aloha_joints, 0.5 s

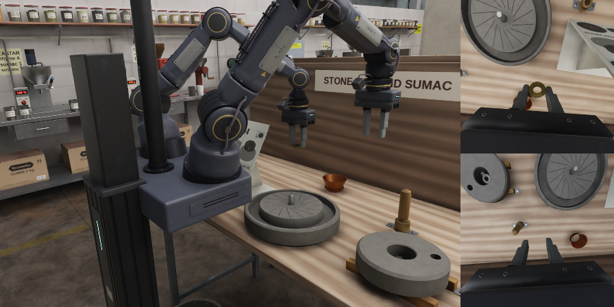R joints 24 24 10 89 -26 65 -4, 470 -380 282, 0 0 -100, 0 100 0, 36. L joints -48 59 -13 79 -5 55 43, 446 -117 205, 0 0 -100, 0 100 0, 34. Torso joints 577. Base. Camera -425 -869 521, 58 76 -29, 79 -62 -4
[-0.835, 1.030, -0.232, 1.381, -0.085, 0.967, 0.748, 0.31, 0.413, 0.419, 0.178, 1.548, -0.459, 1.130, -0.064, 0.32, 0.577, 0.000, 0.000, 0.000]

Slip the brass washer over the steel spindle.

[-1.080, 1.061, -0.200, 1.456, -0.029, 0.919, 0.977, 0.00, 0.413, 0.419, 0.178, 1.547, -0.459, 1.131, -0.064, 0.32, 0.577, 0.000, 0.000, 0.000]
